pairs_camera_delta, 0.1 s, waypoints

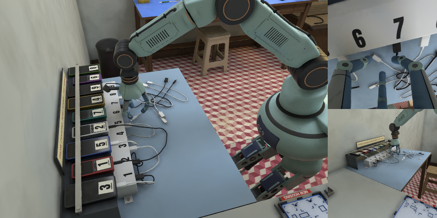R -111 4 958, 4 70 71, 47 -64 61, 47, tips 0 -34 147, 27 17 149, -24 14 148. Base. Camera 672, 0 -75 -66

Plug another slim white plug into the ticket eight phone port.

position x=+0 y=+1 z=+0 rotation rx=-0.2 ry=+0.1 rz=-0.2 grip=-17 thumb thumb_x=+0 thumb_y=+0 thumb_z=+0 index index_x=-12 index_y=-9 index_z=-2 middle middle_x=+11 middle_y=-6 middle_z=-2 | base forward=+0 left=+0 turn_left=+0.0
